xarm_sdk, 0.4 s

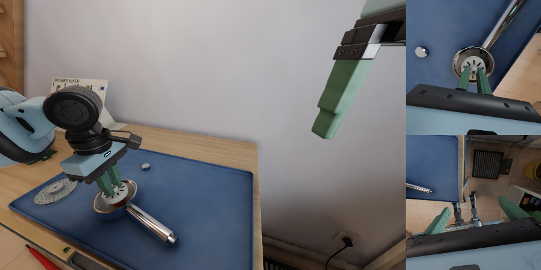R 387 -192 286, 0 0 -100, 0 -100 0, 110. L 494 230 65, -1 1 -100, -98 17 1, 17. Base. Camera 255 0 347, 88 0 -48, 0 -100 0
right.set_servo_cartesian([386.6, -191.6, 286.4, -179.8, -0.1, 0.1])
right.set_gripper_position(850)
left.set_servo_cartesian([494.4, 229.6, 65.3, 179.5, 0.3, -100.1])
left.set_gripper_position(128)
base.move(0.0, 0.0, 0.0)

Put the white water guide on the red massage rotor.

right.set_servo_cartesian([386.8, -191.7, 286.2, -179.8, -0.1, 0.0])
left.set_servo_cartesian([494.2, 229.6, 55.7, 179.5, 0.3, -100.1])
left.set_gripper_position(81)
base.move(-0.2, 0.3, 0.0)
